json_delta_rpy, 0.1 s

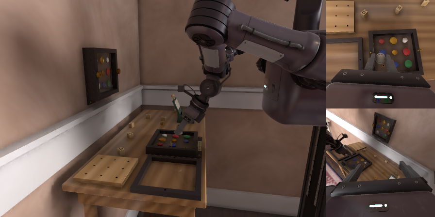R 334 -381 350, 80 48 -36, 59 -74 31, 110. L 445 -17 96, 54 -8 -84, -16 -99 0, 30. Base. Camera 368 771 383, 17 -95 -25, -98 -17 0

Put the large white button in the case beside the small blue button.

{"left": {"position": {"x": -6.1, "y": -2.6, "z": -15.0}, "grip": 0.01}}
